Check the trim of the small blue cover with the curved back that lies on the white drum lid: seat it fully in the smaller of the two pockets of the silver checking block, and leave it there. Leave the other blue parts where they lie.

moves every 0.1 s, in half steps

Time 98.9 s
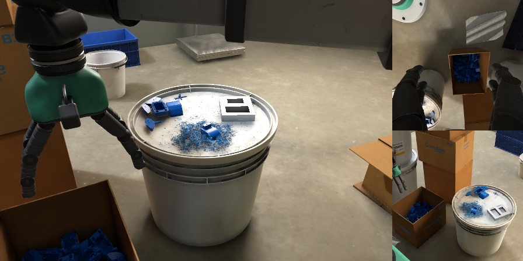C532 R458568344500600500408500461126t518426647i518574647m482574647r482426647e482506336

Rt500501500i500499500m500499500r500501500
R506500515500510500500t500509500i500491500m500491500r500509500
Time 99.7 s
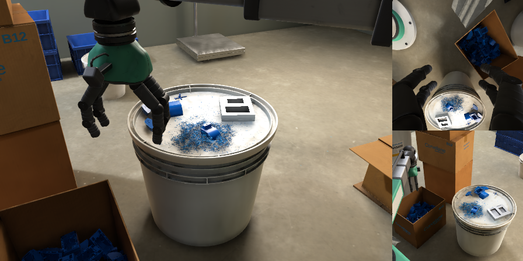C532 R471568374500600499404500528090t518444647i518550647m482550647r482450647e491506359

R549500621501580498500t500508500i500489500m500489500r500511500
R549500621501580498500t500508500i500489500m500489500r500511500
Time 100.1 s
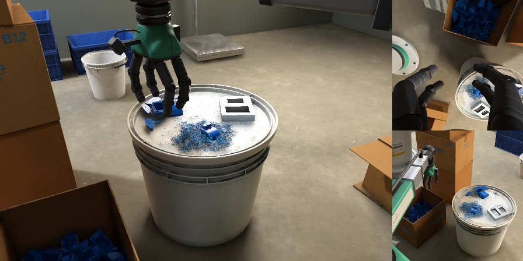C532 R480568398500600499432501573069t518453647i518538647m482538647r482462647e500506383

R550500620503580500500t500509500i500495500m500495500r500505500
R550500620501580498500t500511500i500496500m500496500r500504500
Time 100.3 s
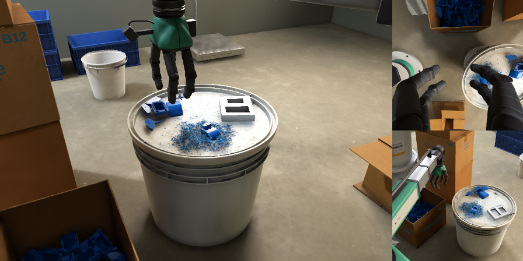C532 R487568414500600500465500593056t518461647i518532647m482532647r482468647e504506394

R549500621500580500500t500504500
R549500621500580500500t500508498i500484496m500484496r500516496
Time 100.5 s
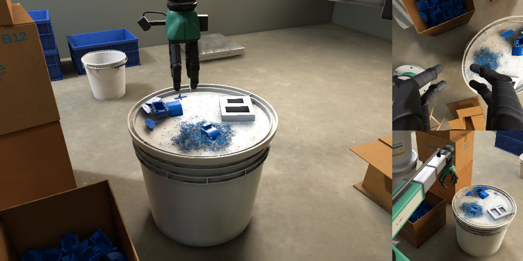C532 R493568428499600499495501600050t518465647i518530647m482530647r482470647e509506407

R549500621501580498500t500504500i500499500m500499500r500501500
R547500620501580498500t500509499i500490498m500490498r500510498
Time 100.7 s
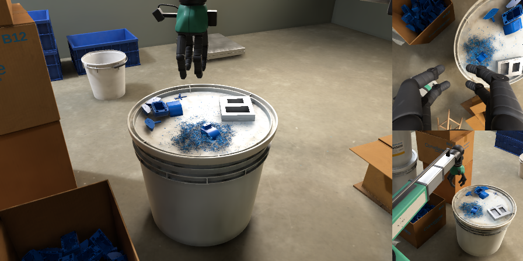C532 R497568438500600499517501599039t518469646i518524645m482524645r482476645e513506419

R550500620501580498500t500501500i500506501m500506501r500494501
R546500612501574498500t500500501
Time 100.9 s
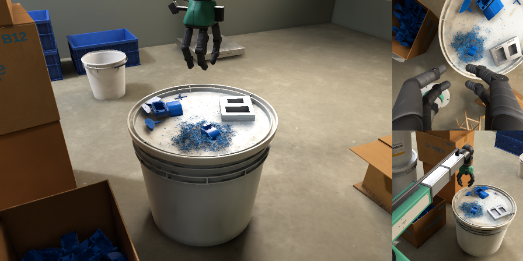C532 R502568451500600499546501589035t518472646i518523645m482523645r482477645e517506431

R539500598503564500500t500498501i500507501m500507501r500493501
R530500575503550500500
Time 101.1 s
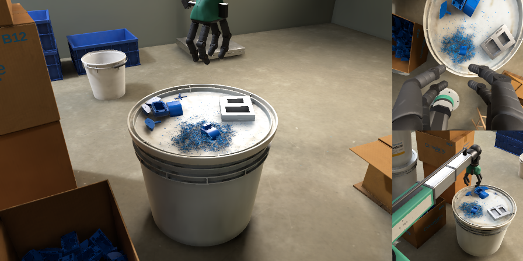C532 R507568462500600500567500574042t518470647i518529646m482529646r482472646e520506441

R520500549500534500500
R513500526500518500500
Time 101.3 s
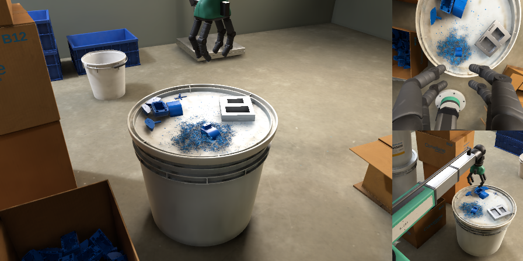C532 R509568469500600499578501563044t518470647i518530646m482530646r482470646e522506447

R505500509
hold
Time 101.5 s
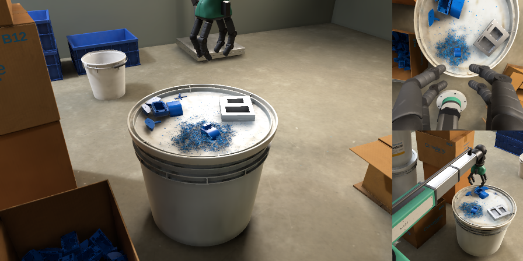C532 R510568469500600500578500562044t518470647i518530646m482530646r482470646e523506448

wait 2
R500502500
R500510500e498510499
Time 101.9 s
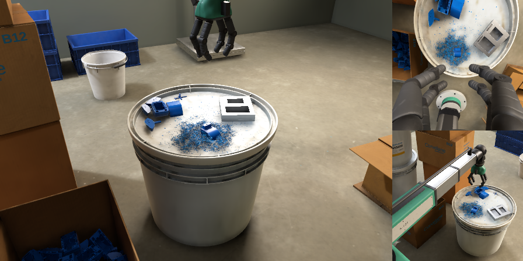C532 R510568469500600500578500562044t518470647i518530646m482530646r482470646e523506448

R500522500e498522499
R498534499e498534499
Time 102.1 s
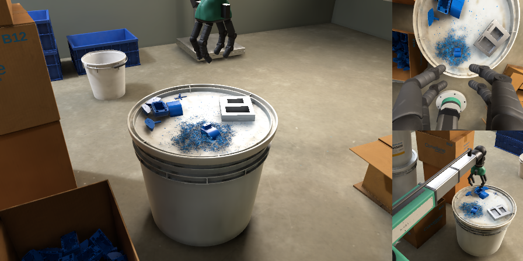C532 R510570469500600500578500562044t518470647i518530646m482530646r482470646e523508448

R500542500e498540499
R500550500e500544500
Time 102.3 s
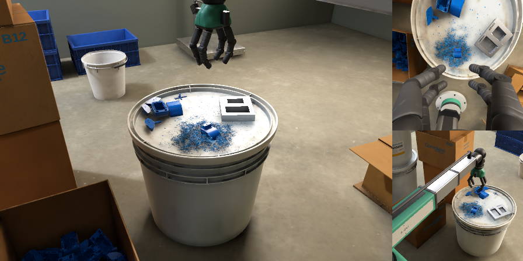C532 R510573469500600500578500562044t518470647i518530646m482530646r482470646e523513448

R500558500e500544500
R500558500e500544500
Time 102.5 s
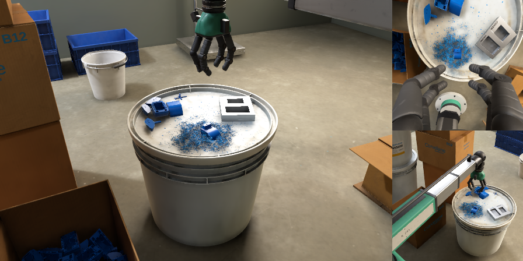C532 R510579469500600500578500562044t518470647i518530646m482530646r482470646e523518448

R500556500e500544500
R500558500e500544500
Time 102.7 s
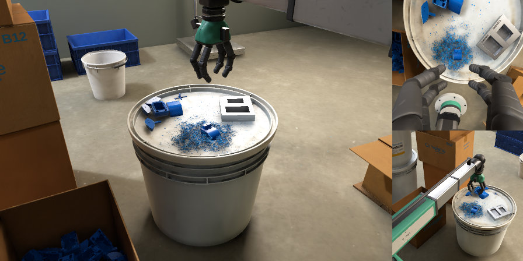C532 R510585469500600500578500562044t518470647i518530646m482530646r482470646e523523448

R500556500e500542500
R500556500e500544500
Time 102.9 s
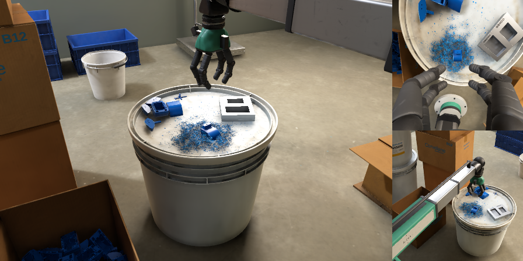C532 R510588469500600500578500562044t518470647i518530646m482530646r482470646e523528448

R500556500e500544500
R500558500e500544500
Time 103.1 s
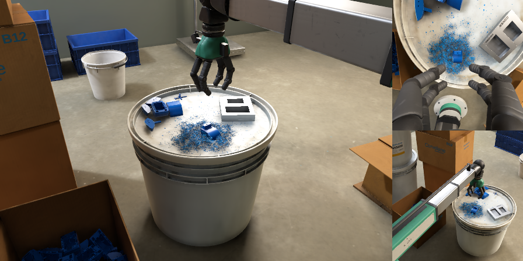C532 R510595469500600500578500562044t518470647i518530646m482530646r482470646e523533448

R500556500e500544500
R500558500e500544500
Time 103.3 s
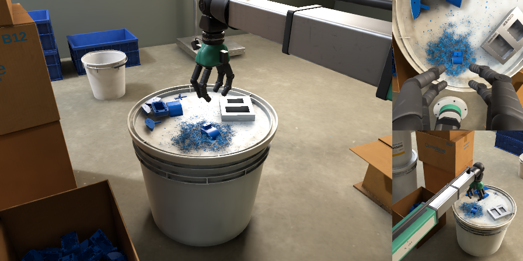C532 R510599469500600500578500562044t518470647i518530646m482530646r482470646e523538448

R500556500e500544500
R500558500e500544500
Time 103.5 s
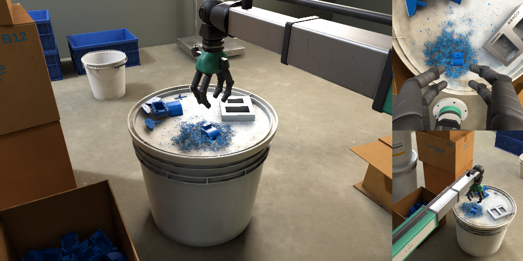C532 R510604469500600500578500562044t518470647i518530646m482530646r482470646e523543448

R500558500e500544500
R500556500e500544500
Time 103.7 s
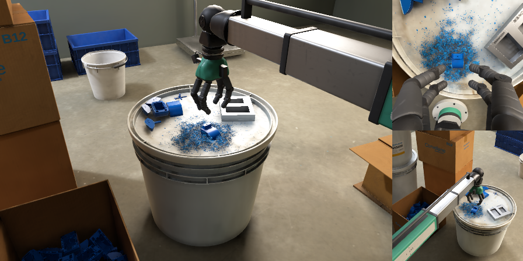C532 R510609469500600500578500562044t518470647i518530646m482530646r482470646e523548448

R500554500e500544500
R500550500e500544500
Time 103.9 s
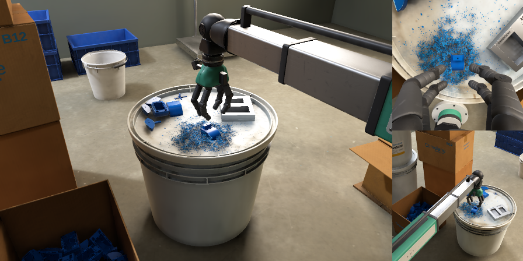C532 R510615469500600500578500562044t518470647i518530646m482530646r482470646e523553448

R500540500e500540500
R500526500e500526500
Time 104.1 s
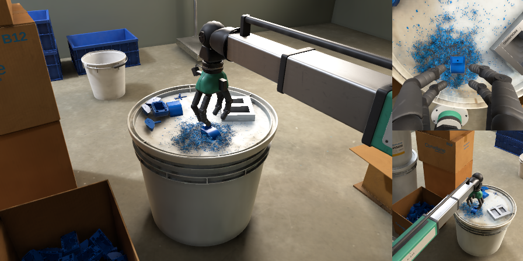C532 R510619469500600500578500562044t518470647i518530646m482530646r482470646e523558448

R500510500e500510500
hold
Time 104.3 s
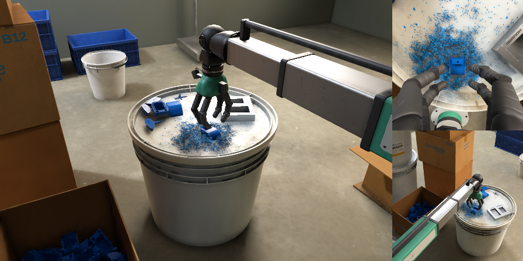C532 R510621469500600500578500562044t518470647i518530646m482530646r482470646e523559448

hold
R496500505500504500500
